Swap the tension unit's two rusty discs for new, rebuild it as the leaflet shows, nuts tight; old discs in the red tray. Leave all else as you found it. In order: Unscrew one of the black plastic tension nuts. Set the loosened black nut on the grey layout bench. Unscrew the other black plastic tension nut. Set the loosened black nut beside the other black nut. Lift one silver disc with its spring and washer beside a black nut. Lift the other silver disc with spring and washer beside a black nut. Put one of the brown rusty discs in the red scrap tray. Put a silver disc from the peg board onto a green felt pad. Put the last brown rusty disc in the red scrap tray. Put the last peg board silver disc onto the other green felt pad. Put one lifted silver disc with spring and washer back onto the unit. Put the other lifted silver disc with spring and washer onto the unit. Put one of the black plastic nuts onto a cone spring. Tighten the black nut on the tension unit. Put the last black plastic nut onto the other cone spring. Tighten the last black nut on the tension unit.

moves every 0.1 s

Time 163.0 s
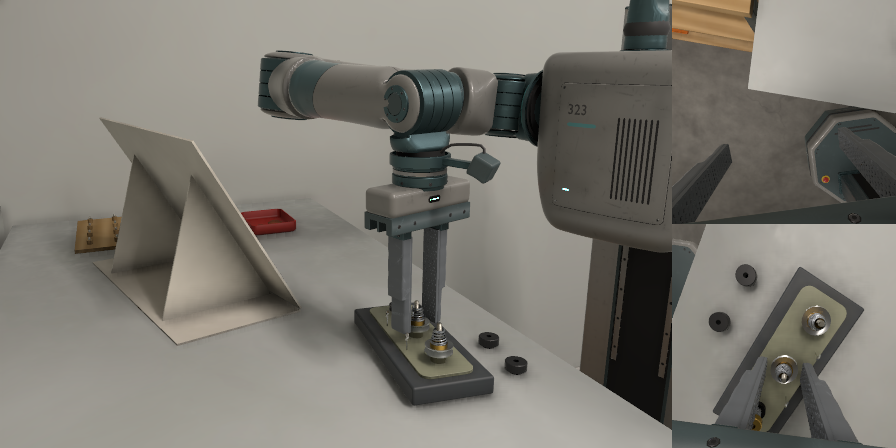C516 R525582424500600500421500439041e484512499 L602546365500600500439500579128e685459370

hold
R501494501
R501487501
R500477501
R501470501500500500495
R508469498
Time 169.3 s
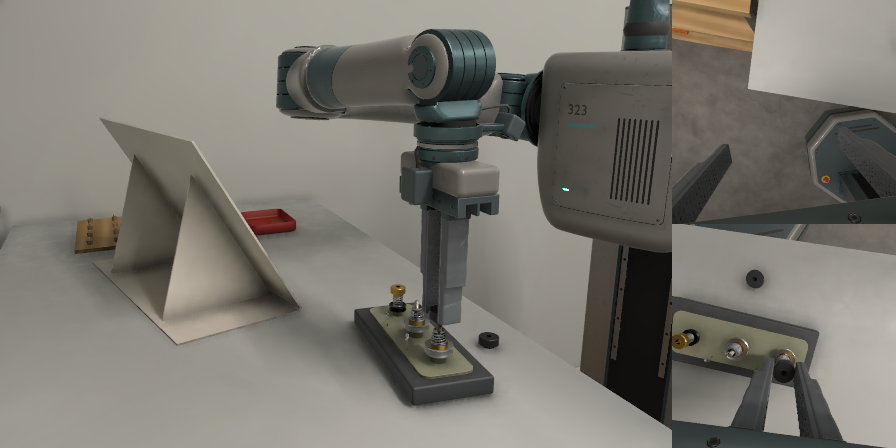C516 R529573408500600500534500406025e492511484 L602546365500600500439500579128e685459370

R500502502
hold
R501502501
R500501501
R500501501
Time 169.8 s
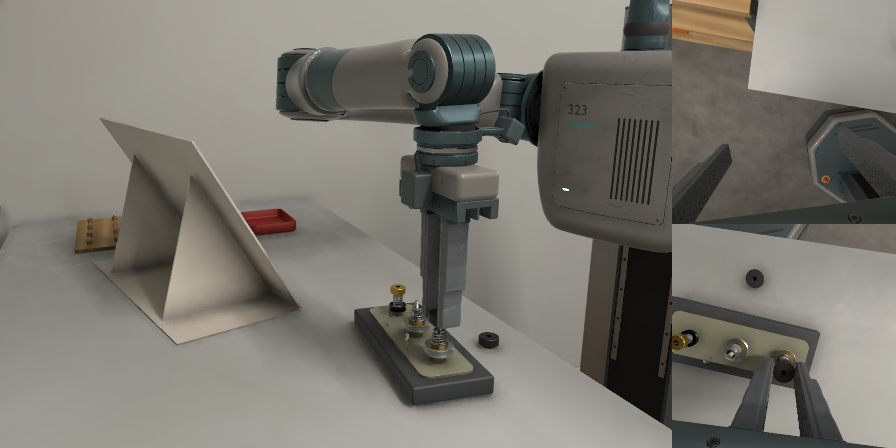C516 R529573408500600500534500406025e492512484 L602546365500600500439500579128e685459370

hold
hold
hold
hold
R501499502500523500500
R501499502500546500500e501494500
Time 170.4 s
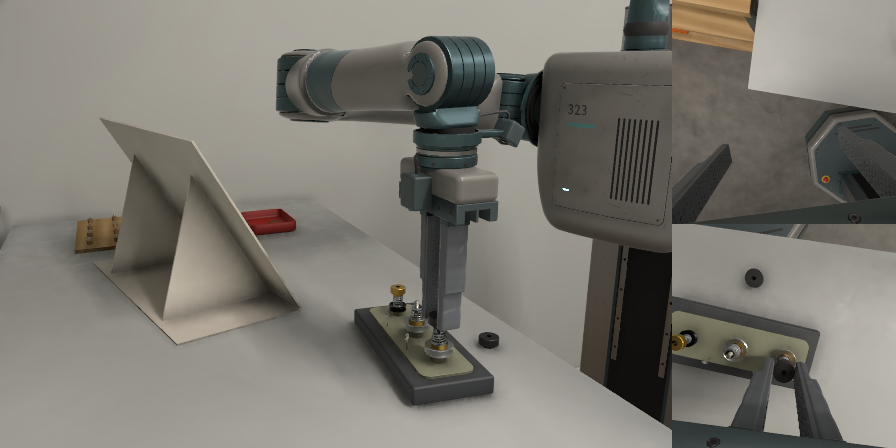C516 R529574408500600500530500405025e492512484 L602546365500600500439500579128e685459370

R501499502500566500500
R501499502500573500500
R501499502500575500500
R501499502500576500500
R501499502500576500500
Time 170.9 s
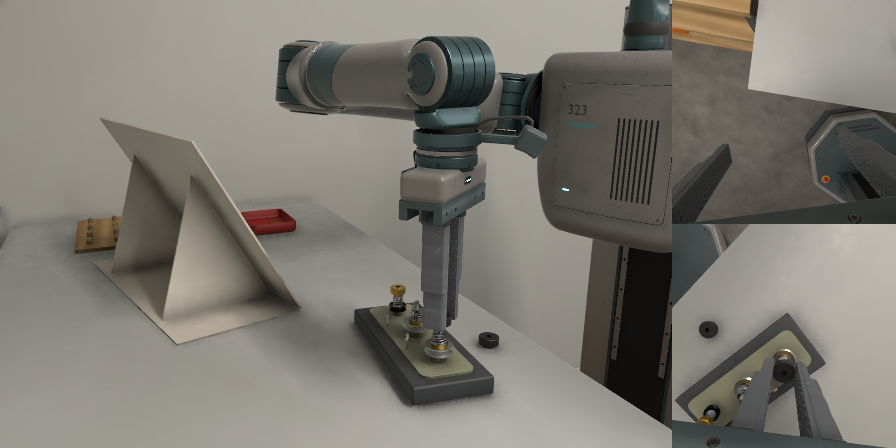C516 R529574408500600500439500421025e493509485 L602546365500600500439500579128e685459370

R501499502500576500500e502490500
R501499503500576500500
R501499503500576500500
R501499503500576500500
R501499503500576500500
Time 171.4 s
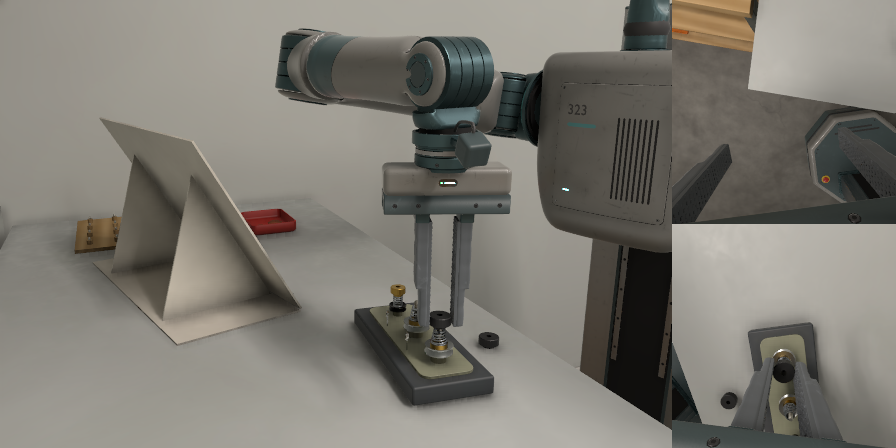C516 R529574408500600500401500513025e493505485 L602546365500600500439500579128e685459370

R501499503500577500500
R502499503500577500500
R502499503500576500500
R502499503500576500500e505485499
R502499503500576500500
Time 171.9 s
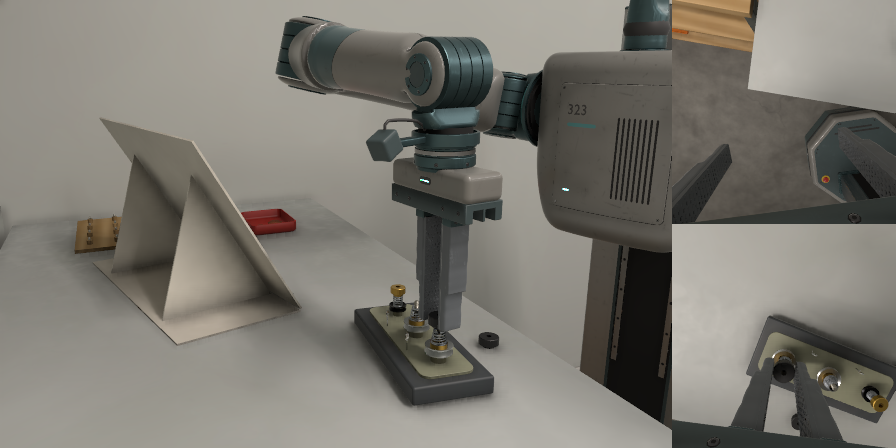C516 R529574408500600500462500593025e494500486 L602546365500600500439500579128e685459370

R502499502500576500500
R502499502500576500500
R502499502500572499500
R502499502500553499500
hold
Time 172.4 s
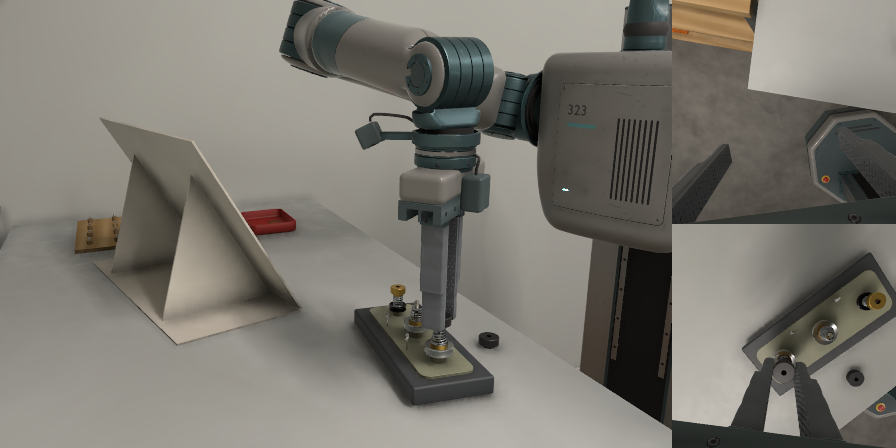C516 R529574408500600500557500582025e496494486 L602546365500600500439500579128e685459370

R502499502500512500500
hold
hold
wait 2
R500499501
hold
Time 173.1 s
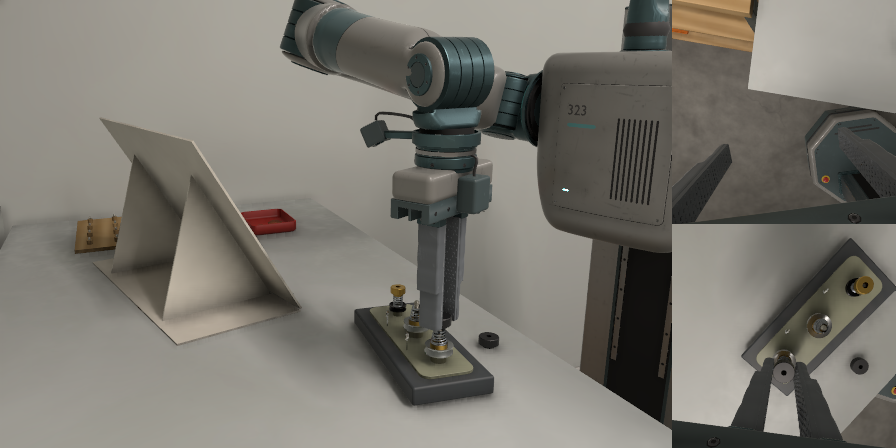C516 R529574408500600500565500576025e496494486 L602546365500600500439500579128e685459370

hold
hold
R501499502500476500515
R502499502500453500509
R502499502500433500500
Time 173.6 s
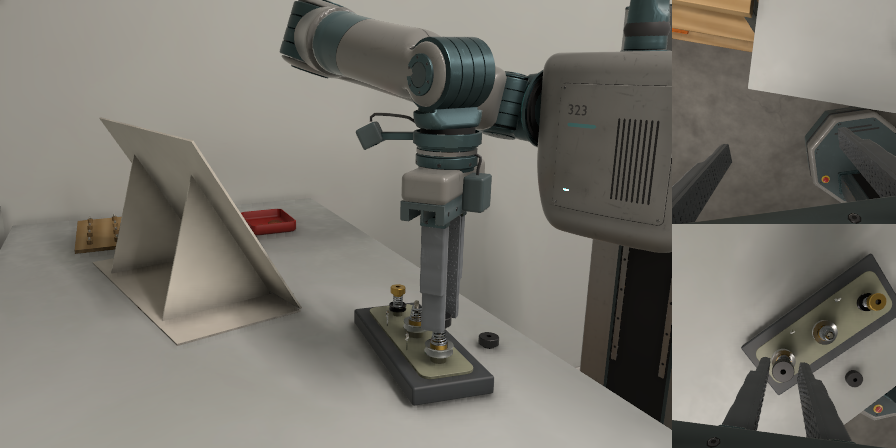C516 R529574408500600500541500591034e496495485 L602546365500600500439500579128e685459370

R501499501500426500500
R500499501500424499500
R500499501500423500500
R500499501500423500500
R500500501500423500500
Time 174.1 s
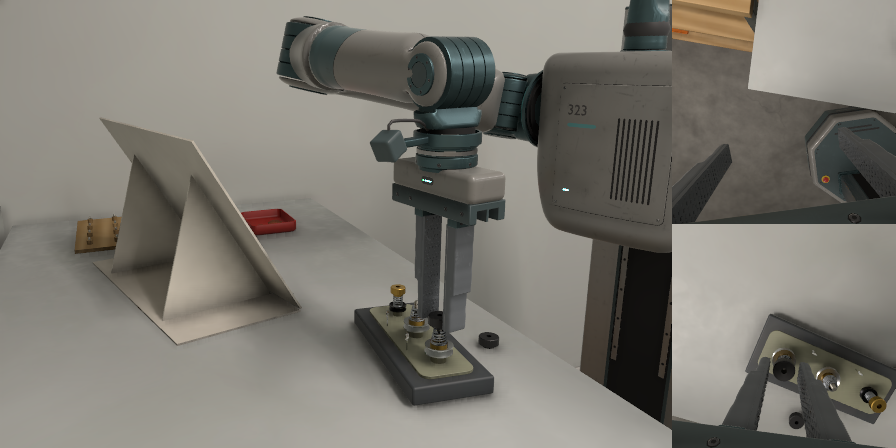C516 R529574408500600500441500581034e494501485 L602546365500600500439500579128e685459370

R500499501500423500500
R500500502500424500500
R500499501500424500500
R501499502500423500500
R501499501500423500500e500509497
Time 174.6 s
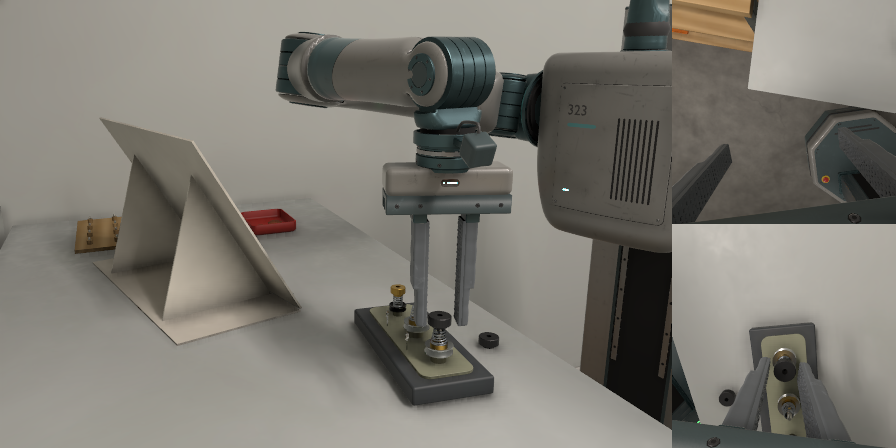C516 R529574408500600500401500488034e493506485 L602546365500600500439500579128e685459370

R501499501500423500500
R500499501500423500500
R500499501500423499500
R500500502500423500500
R500499502500424500500
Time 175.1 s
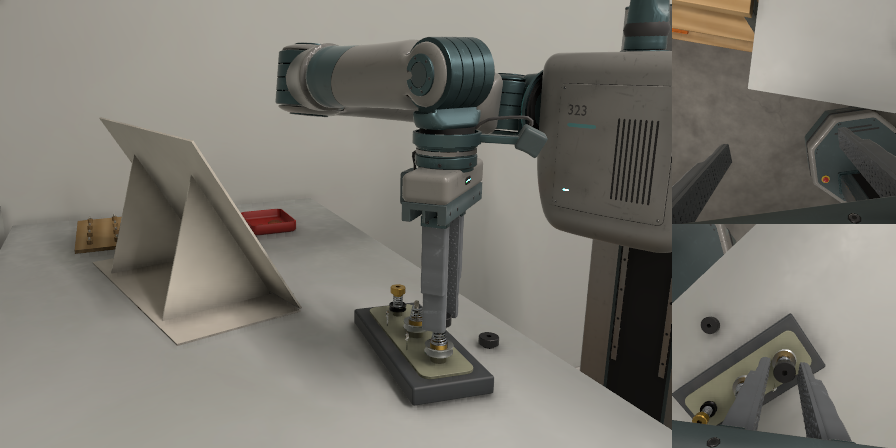C516 R529574408500600500463500407034e492510485 L602546365500600500439500579128e685459370

R500499502500424500500
R501499501500424500500
R500499501500423500500
R500499501500423500500
R500499501500423500500e501503498
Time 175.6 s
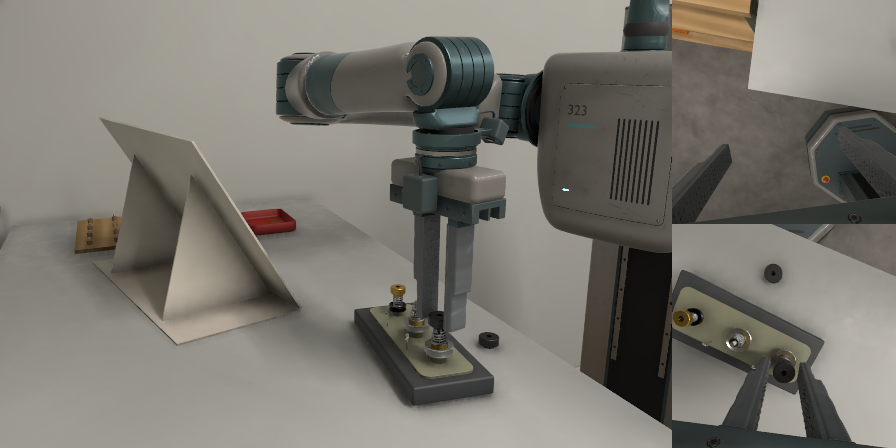C516 R529574408500600500563500422034e492513485 L602546365500600500439500579128e685459370

R501499501500423500500
R501499501500423500500
R501499501500427501500
R500499502500447501500
R500499502500474500466
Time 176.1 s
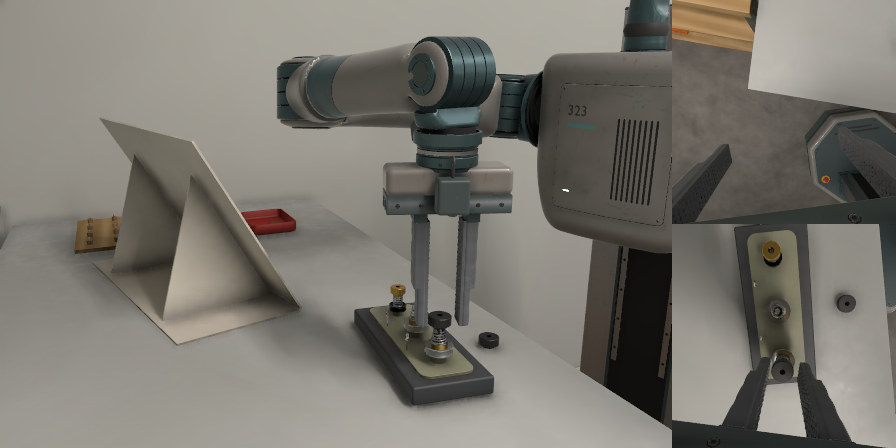C516 R529574408500600500600500506034e492515484 L602546365500600500439500579128e685460370

R500499502500512500500
R500499501500544500500
R501499501500565500500
R501499501500573500500
R501499501499576500500
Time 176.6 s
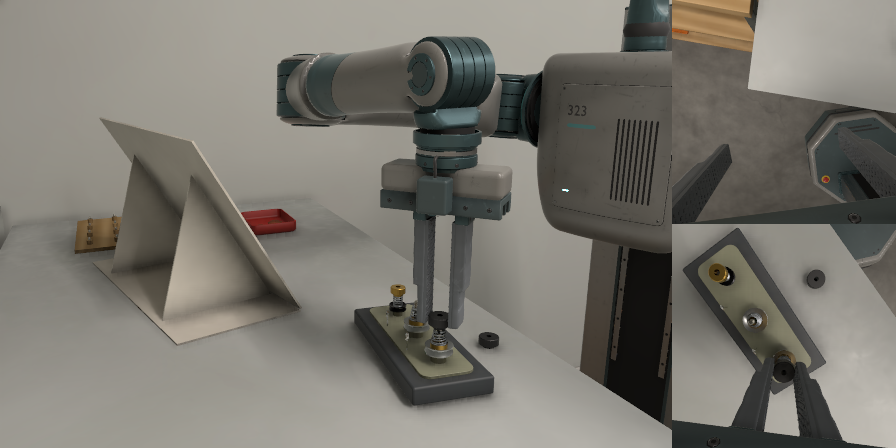C516 R529574408500600500583500445024e492514484 L602546365500600500439500579128e685460370

R501499501499576500500
R501499501499577500500
R501499502499577500500
R501499502499577500500e501492500
R501499502499577500500
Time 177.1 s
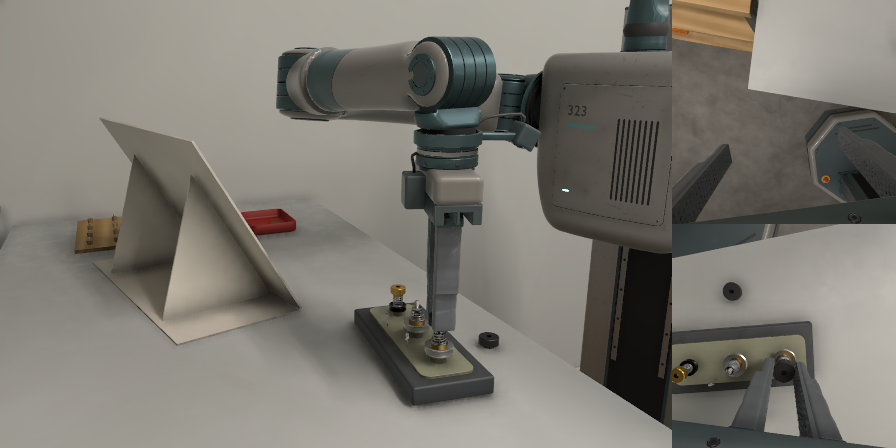C516 R529574408500600500492500400024e492512484 L602546365500600500439500579128e685460370

R501499502499577500500
R501499502499577500500
R501499502499577500500
R501499502499576500500
R501499502500576500500e501490502
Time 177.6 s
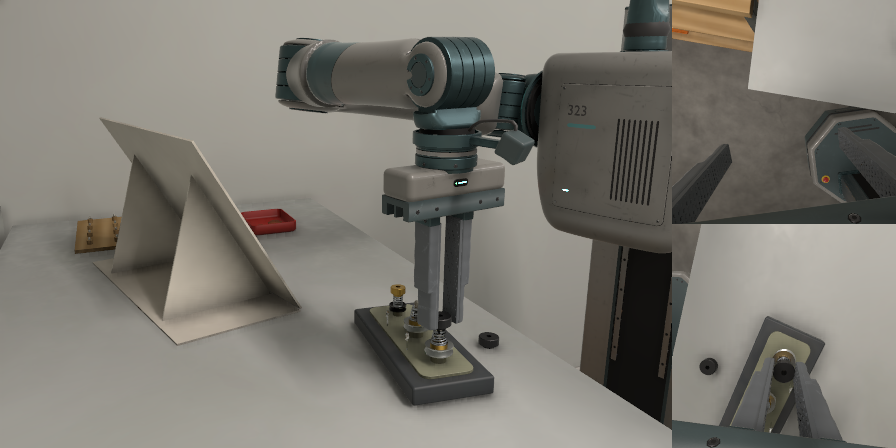C516 R529574408500600500409500459024e493508485 L602546365500600500439500579128e685459370

R501499503500576500500
R501499503500577500500
R501499503500577500500
R501500503500577500500
R502500503500577500500
